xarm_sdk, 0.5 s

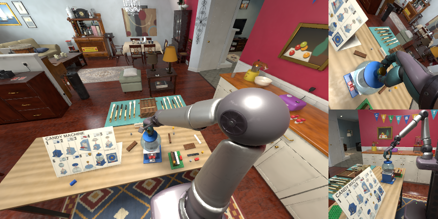R 465 144 285, -1 0 -100, 88 47 -1, 21, tips 14 29 124, 24 64 125, 6 65 125, -9 40 58, -21 40 53. Base. Camera 23 138 854, 74 -15 -66, -20 -98 0
arm.set_servo_cartesian([464.5, 143.5, 284.6, -179.7, -0.2, 118.2])
arm.set_gripper_position(182)
arm.move_thumb(13.8, 29.1, 124.1)
arm.move_index(24.3, 64.2, 125.1)
arm.move_middle(5.5, 65.1, 124.5)
arm.move_ring(-9.5, 40.2, 58.3)
arm.move_little(-21.2, 39.9, 52.8)
base.move(0.0, 0.0, 0.0)

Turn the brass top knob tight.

arm.set_servo_cartesian([464.4, 143.6, 284.8, -179.3, 0.0, 89.7])
arm.set_gripper_position(49)
arm.move_thumb(19.0, 61.8, 109.7)
arm.move_index(21.4, 47.6, 119.0)
arm.move_middle(5.3, 50.1, 118.4)
arm.move_ring(-10.5, 41.8, 56.0)
arm.move_little(-21.3, 41.5, 50.9)
base.move(0.0, -0.1, 0.0)
